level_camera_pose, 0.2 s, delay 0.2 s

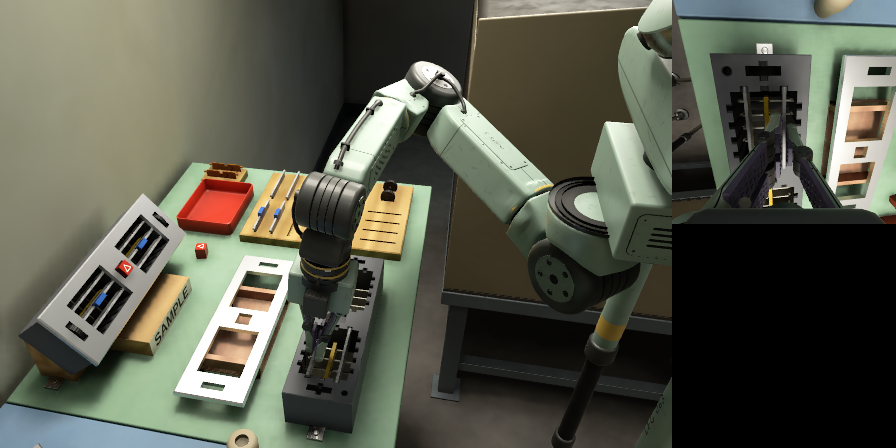R -38 641 563, -11 99 1, -97 -11 21, 3. Base. Camera 706, -1 61 80, 100 2 0
R490660391489599501403489521003 B500500500

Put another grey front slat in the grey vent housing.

R490661391490599502403489521000
